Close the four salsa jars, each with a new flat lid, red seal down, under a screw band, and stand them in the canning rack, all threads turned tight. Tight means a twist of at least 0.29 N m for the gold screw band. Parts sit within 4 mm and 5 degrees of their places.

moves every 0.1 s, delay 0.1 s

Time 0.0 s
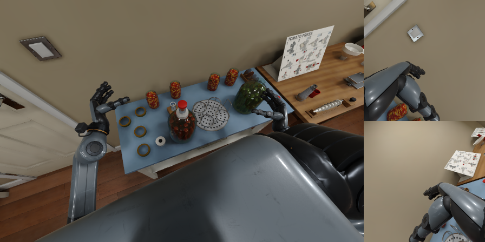C561 R583614331422492563563493577096t517487622i529606624m506607625r482607621e563602209 L436598329559496580580493441096t517513622i529394624m506393625r482393621e434619191 E475561

hold
L505496500500501500500
L513489500500503500500
L522481499500505500500
L530475499500508500500e509503508
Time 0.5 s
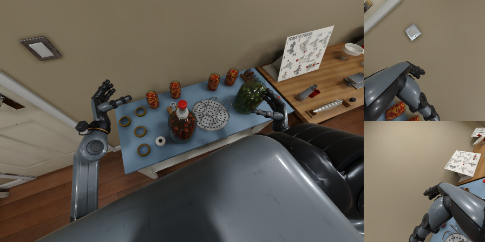C561 R583614331422492563563493577096t517487622i529606624m506607625r482607621e563602209 L440595329562496579578493438096t517513622i529394623m506393625r482393621e437619192 E475561

L534472499500509500500e500502510
L535471499500509500500e494502513
L534472499500509500500e490502515
L533472499500509500500e491502518
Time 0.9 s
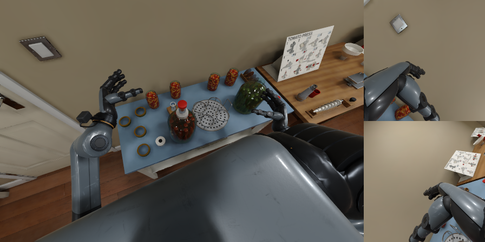C561 R583614331422492563563493577096t517487622i529606624m506607625r482607621e563602209 L455583328571496570570493429096t517513622i529394623m506393625r482393621e439621197 E475561

L528476499500507500500e493502518
L521482499500505501500e490501515
L513490499500503501500e490499510
L504497500e495499504
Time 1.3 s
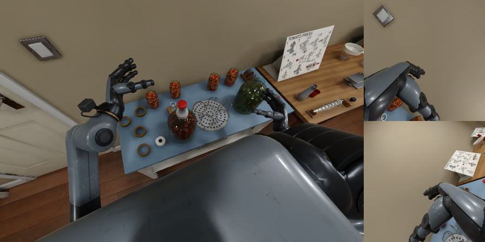C561 R583614331422492563563493577096t517487622i529606624m506607625r482607621e562602209 L467573328578497563563493422096t517513622i529394623m506393625r482393621e434621204 E475561

Le498499501
hold
hold
B500500498
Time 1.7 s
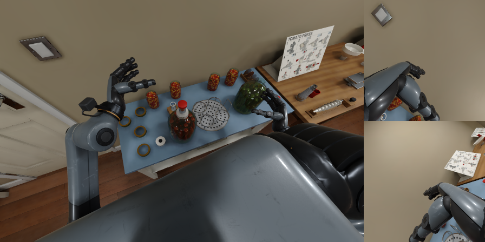C561 R583614331422492563563493577096t517487622i529606624m506607625r482607621e563602209 L467573328578496563562493422096t517513622i529394623m506393625r482393621e434621205 E475561

B500500493
B499500484
B498500476
R501500499 L502499500500501500500 B498500469
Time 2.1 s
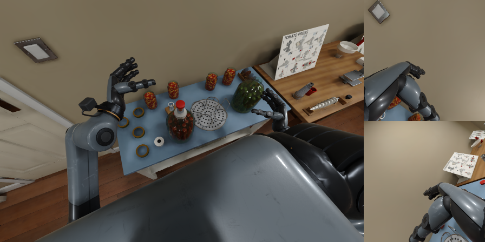C561 R583614331422492563563493577096t517487622i529606624m506607625r482607621e563602209 L467573328578496563562493422096t517513622i529394623m506393625r482393621e434621204 E475561

B498500463
B498500456
R501500500 B497500450
B497500444
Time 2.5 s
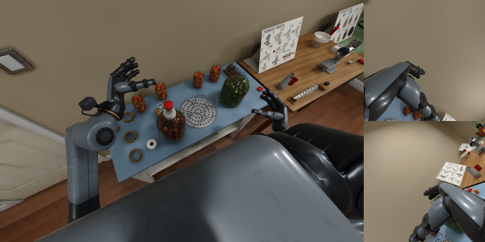C561 R583614331422492563563493577096t517487622i529606624m506607625r482607621e563602210 L468573328578496562562493422096t517513622i529394623m506393625r482393621e434621204 E475561

L501500499 B497500439
B496500434
B496500430
R500500499 B496500426
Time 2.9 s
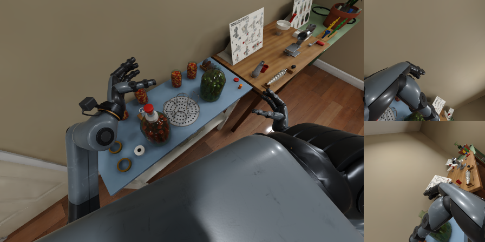C561 R583614331422492563563493577096t517487622i529606624m506607625r482607621e563602210 L468573328578497562562493422096t517513622i529394623m506393625r482393621e434621203 E475561

B496500423
B495500420
B495500417
B495500416
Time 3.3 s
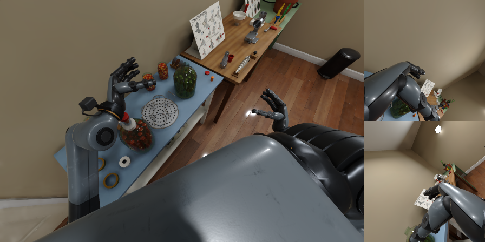C561 R584614331422492563563493577096t517487622i529606624m506607625r482607621e563602211 L468573328578496562562493422096t517513622i529394623m506393625r482393621e434621203 E475561

B495500416
L500500500 B496500417
B496500418
B495501420
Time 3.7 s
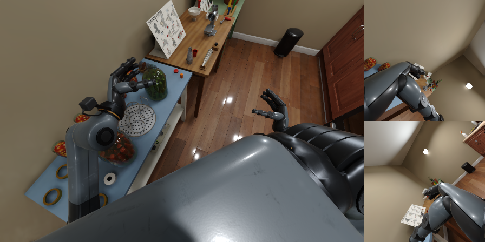C561 R584614331422492563563493577096t517487622i529606624m506607625r482607621e563602211 L468573328578496562562493422096t517513622i529394623m506393625r482393621e434621203 E475561

B495500422
B496500425
B496500428
B496500432
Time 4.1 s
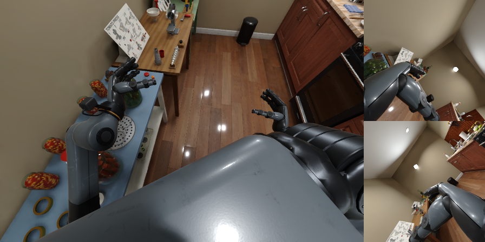C561 R583614331422492563563493577096t517487622i529606624m506607625r482607621e563602211 L468573328578496562562493422096t517513622i529394623m506393625r482393621e434621204 E475561

B496500437
B497500443
B497500449
L499500500 B497500455
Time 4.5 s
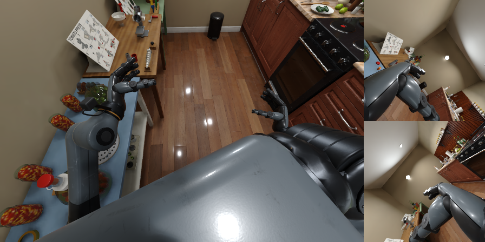C561 R583614331422492563563493577096t517487622i529606623m506607625r482607621e563602210 L468573328578496562562493422096t517513622i529394623m506393625r482393621e434621204 E475561

R499499501 B497500462
B498500468
R499500500 B499500476
L499500500 B499500483
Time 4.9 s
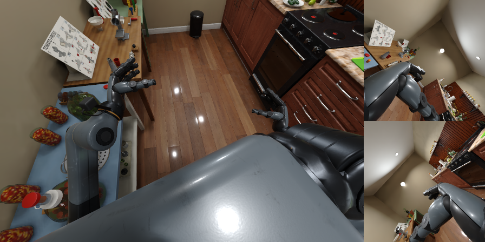C561 R583613331422492563563493577096t517487622i529606624m506607625r482607621e563602209 L468573328578496562562493422096t517513622i529394623m506393625r482393621e433621205 E475561

R499500501 B499500491
B501500497
B508500500
B518500501
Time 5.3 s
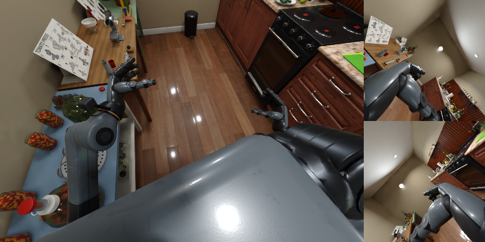C561 R583613332422492563563493577096t517487622i529606624m506607625r482607621e562602210 L467573328578496562562494422096t517513622i529394623m506393625r482393621e433621206 E475561

R498501503 B528500502
B538500502
B546500502
B552500502
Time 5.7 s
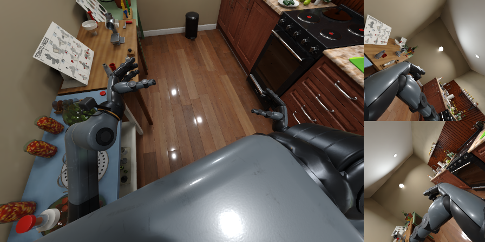C561 R583614331422492563563493577096t517487622i529606623m506607625r482607621e563602207 L467573328578497562562493422096t517513622i529394623m506393625r482393621e434621203 E475561

L499500500 B559501501
B563500501
B566500499
B566500499
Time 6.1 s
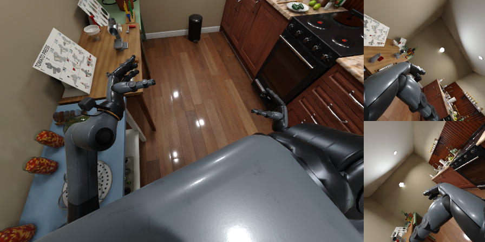C561 R583614331422492563563493577096t517487622i529606624m506607625r482607621e564602206 L467573328578496562562493422096t517513622i529394623m506393625r482393621e435621202 E475561

B566500500
B563500500
B560500500
B554500500
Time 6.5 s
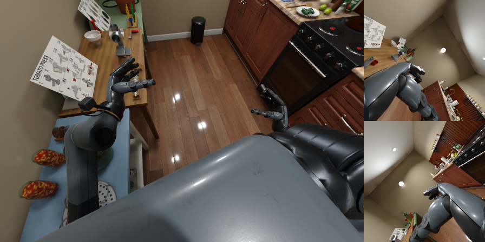C561 R583614331422492563563493577096t517487622i529606624m506607625r482607621e564602205 L467573328578496562562493422096t517513622i529394623m506393625r482393621e435621202 E475561

B546500500
B537500500
B529500500
B519500500
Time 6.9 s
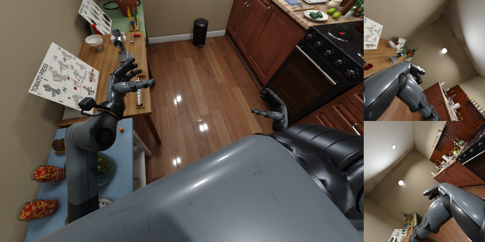C562 R583614331422493563563493577096t517487622i529606624m506607625r482607621e564602206 L467573328578497562562493422096t517513622i529394623m506393625r482393621e434621203 E475561

B509500500
B502500504
B499500511
B499500521
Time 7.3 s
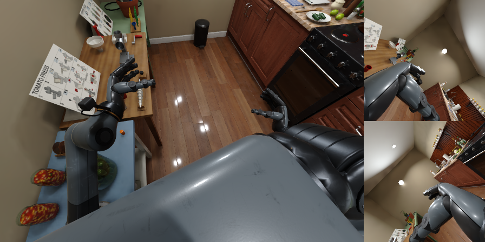C561 R583614331422492563563493577096t517487622i529606624m506607625r482607621e563602208 L467573328578497562562493422096t517513622i529394623m506393625r482393621e433621205 E475561

B500500531
R498500502 B500500540
L498501501 B500500548
L499500499500499500500 B500500556
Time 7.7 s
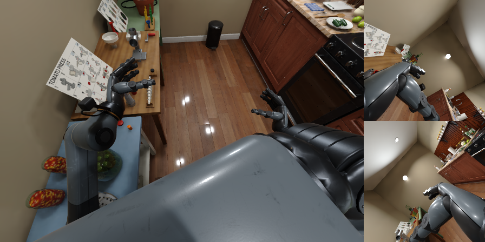C562 R583614331422492563563493577096t517487622i529606624m506607625r482607621e562602207 L467573328578497562562493422096t517513622i529394623m506393625r482393621e433621206 E475561

B500500562
R500500500 L500499499 B500500568
R499500501 B500500572
B500500577
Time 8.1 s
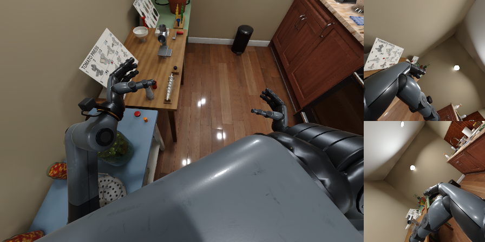C561 R583614332422492563563493577096t517487622i529606623m506607625r482607621e563602209 L467573328578497563562493422096t517513622i529394623m506393625r482393621e434621205 E475561

B500500579
B500500580
B500500580
B500500580
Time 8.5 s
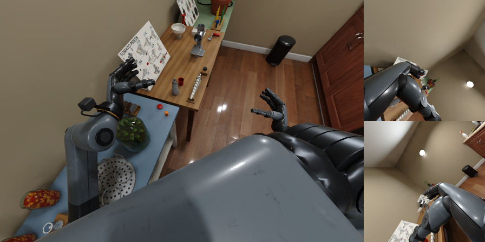C561 R583614332422492563563493577096t517487622i529606623m506607625r482607621e562602207 L467573328578497563562493422096t517513622i529394623m506393625r482393621e433621207 E475561

L500500500 B500500578
B500500574
B500500569
B500500563
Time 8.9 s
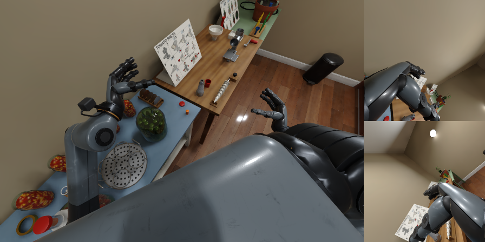C561 R583614331422492563563493577096t517487622i529606623m506607625r482607621e562602207 L467573328578497563562493422096t517513622i529394623m506393625r482393621e433621206 E475561

B501500557
B501500549
B500500541
R501500500 L501500500 B500500532
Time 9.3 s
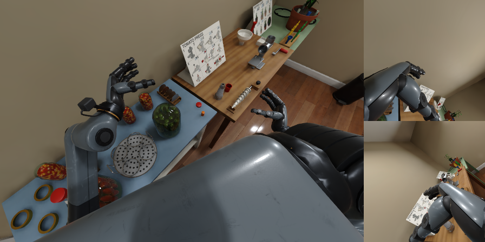C561 R583614331422492563563493577096t517487622i529606623m506607625r482607621e563602208 L467573328578497563562493422096t517513622i529394623m506393625r482393621e433621206 E475561

B500500524
R501500499 B500500514
R501500499 L501500501
hold
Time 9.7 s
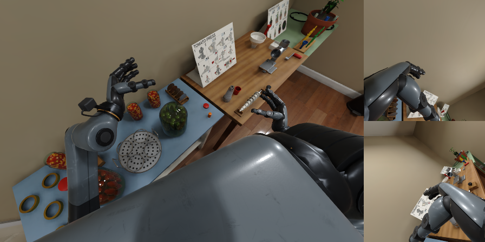C561 R583614331422492563563493577096t517487622i529606623m506607625r482607621e563602209 L467573328578497563562493422096t517513622i529394623m506393625r482393621e434621205 E475561

hold
hold
hold
hold
hold
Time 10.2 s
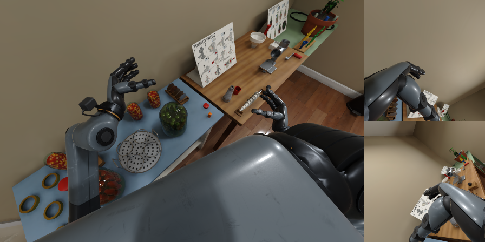C561 R583614331422492563563493577096t517487622i529606624m506607625r482607621e563602209 L467573328578497563562493422096t517513622i529394623m506393625r482393621e434621205 E475561

E509498
E533495
E566489
E598484
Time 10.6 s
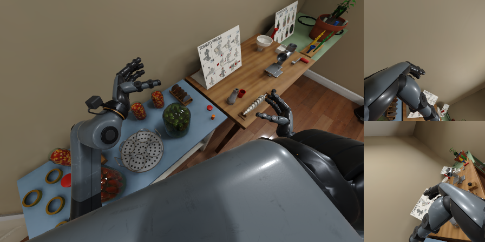C561 R590614324427492568569493572096t517487622i529606623m506607625r482607621e561602204 L475573330582497557556493418096t517513622i529394623m506393625r482393621e432621210 E479561

E620480
E629479
E622480
E600483
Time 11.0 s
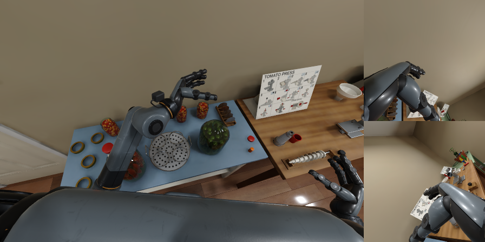C556 R625615267470492595595493530096t517487622i529606623m506607625r482607621e540604176 L526575328600497509509493401096t517513622i529394623m506393625r482393621e431623244 E508556

E565489
hold
hold
hold
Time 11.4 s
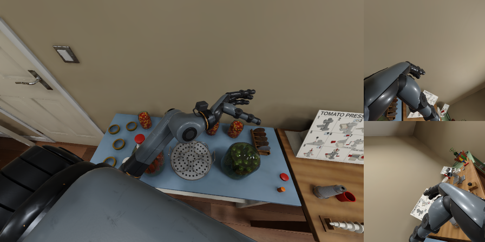C553 R630617229498492600600493501096t517487622i529606623m506607625r482607621e523605166 L553576315598497481480493402096t517513622i529394623m506393625r482393621e438624262 E525553

hold
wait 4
Lr501513502
Lr504545493
Lr505560469
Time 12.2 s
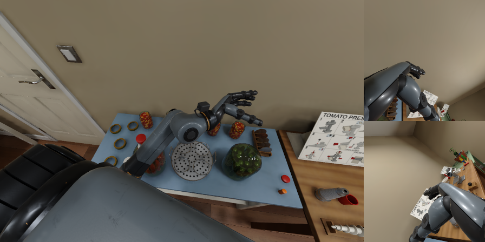C553 R630617228499492600600493501096t517487622i529606623m506607625r482607621e523605166 L554576315598497480480493402096t517513622i529394623m506393625r483402622e438624262 E525553

Lr503546451
Lr501520456
hold
hold
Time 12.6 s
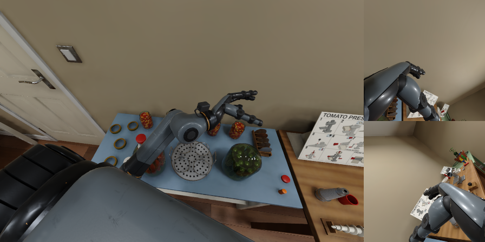C553 R630617228499492600600493501096t517487622i529606623m506607625r482607621e523605166 L554576315598497480480493402096t517513622i529394623m506393625r487459572e438624262 E525553

Lr500500497
hold
Rr501487501
Rr503461495
Rr505440469
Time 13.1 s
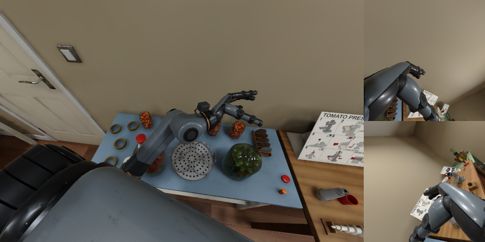C553 R630617228499492600600493501096t517487622i529606623m506607625r483598622e523605166 L554576315598497480480493402096t517513622i529394623m506393625r487459567e438624262 E525553

Rr503451452
Rr501477455
hold
hold
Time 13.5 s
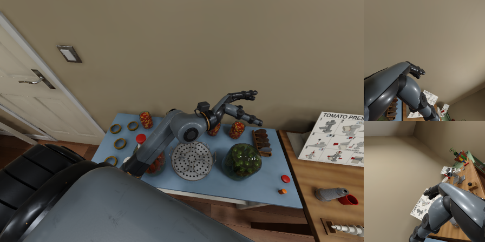C553 R630617228499492600600493501096t517487622i529606623m506607625r487540576e523605166 L554576315598497480480493402096t517513622i529394623m506393625r487459567e438624262 E525553

R510495507498499499500t500501500i500499500m500499500r500500497e513498490 L488501505496499498500t500499500i500501500m500501500
R520491515495499497500t500506502i499494501m500493500e526499484 L474503512492498495500t500497501m500502500
R527489527490499496500t500512502i499489501m500488500e536499482 L462507519485499492500t500490503i500505502m500506501r500500498
R530490538485500495500t500514501i499486501m500488500e544498483 L454509525479499491500t500499500i500500501m500501500r500501500
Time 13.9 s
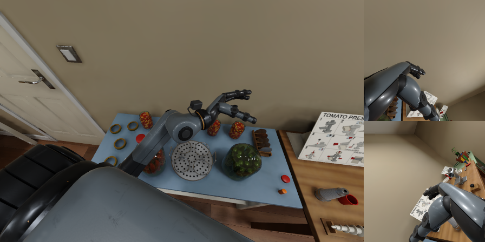C553 R635615231497496600600491502096t517489622i529603624m506605625r487540567e529605162 L548576318598492482481488403096t517512622i529395624m506394625r487459567e433623260 E525553

R526495548481501493500t500511500i499488500m500488500e546497487 L452510528475499490500r500500501
R519500555478502491500t500509499i499489500m500488500 L455511528472500490500t500504499
R512505557476503488500t500511500i499489500m500488500 L457512528470500490500e485493488
R505509556476503487500t500513500i499489500m500488500 L460512526470500491500e491496488
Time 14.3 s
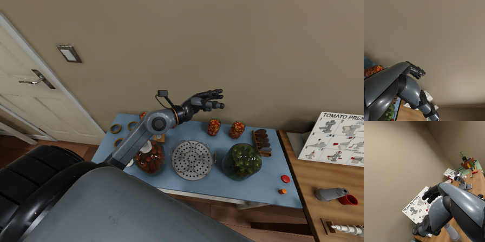C553 R646614251498523597598481506066t517504624i527587625m506588625r487540567e550604156 L528580329596473490478456413096t517511622i529397624m506395625r487460567e419618256 E525553

R499510552478502487500t500512500i499489500m500488500 L462512523470499492500
R495510547480502486500t500510500i499488500m500488500 L464512522471497493500
R492512547479501485500t500509500i499487500m500488500 L464513521470496494500
R490513549478499484500t500509500i499494500m500493500 L464513520470495494500
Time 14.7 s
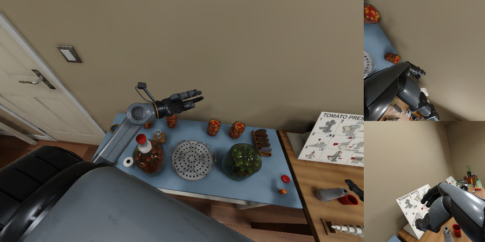C553 R647619274509553584593465512037t517519624i526572625m506573625r487540567e574597156 L510585341591460507472425440096t517511622i529397624m506395625r487459567e414616252 E525553

R488514550477498483500t500510500i500495500m500494500e566476536 L465513519471494494500
R488515550477498483500t500503499i500496499m500497499 L467514517471493495500
R487516550475496484500t501513496i499490497m500491497r500500498 L466515516471492495500
R485516550475494485500t500501500i500499500m500499500r500500501 L467516515472491495500
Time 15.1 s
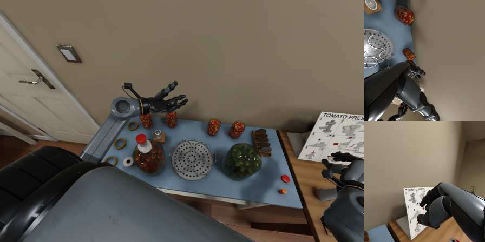C553 R642627298526576560579448532016t517529623i525562624m506563624r487540567e605589177 L493591350585463537468407481096t517511622i529397624m506395625r487459567e406610252 E525553

R484516552475491487500t501509498i500497499m500497499r500500499 L468517514471490496500e487490502
R484517552476488490500t499495501i500504501m500503501r500500501 L469517513472489496500
R484518553476485492500t499497501m500502501 L470518512473487495500
R485520551477483495500 L472520511473486495500
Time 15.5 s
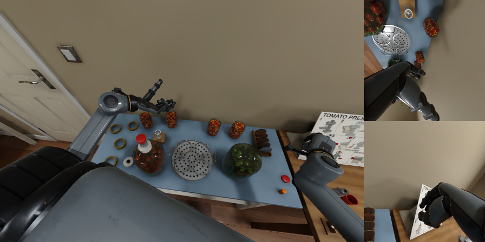C553 R637634317534587536565451558007t518535622i525559624m506560623r487540566e612591196 L480599356577477560463408512096t517511622i529397624m506395625r487459567e402607252 E525553

R486522550479481499500t500499501 L473521510473485495500
R487524549480479502500e503489556 L474521509474484495500
R488526547481478504500 L476523508475484495500
R489530546483478505500 L477524508476483494500
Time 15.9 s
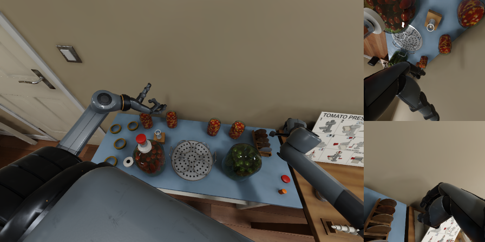C553 R631644338531594514543473586014t517531623i525562624m506562625r487540567e614590222 L467608362559501581450422537096t517511622i529397624m506395625r487459567e397603253 E525553

R488533542486482504500 L478526507476482493500
R488533535489486502500 L479527507476481492500
R490526525493491501500 L479528506477480492500
R493517515497495500500 L481529505479480492500
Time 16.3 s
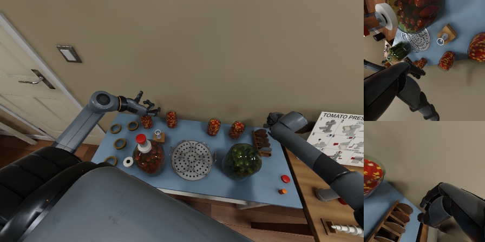C553 R626659356525597498518497598014t517531624i525562624m506562625r487540567e607587246 L456621365537527589431444546096t517511622i529397624m506395625r487459567e395600254 E525553

R496510506 L482530503480480491500
L482530503480480490500e506507501
L482532504481479489500
L481533506482479488500
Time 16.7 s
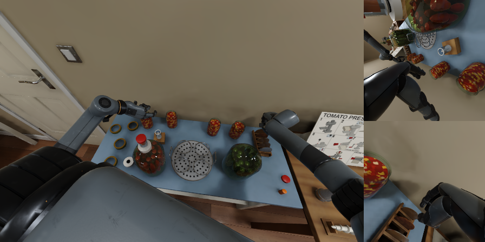C553 R625663360526597496513500599014t517531624i525562624m506562625r487540567e602587252 L447635367516552584412469536096t517511622i529397624m506395625r487459567e396602256 E525553

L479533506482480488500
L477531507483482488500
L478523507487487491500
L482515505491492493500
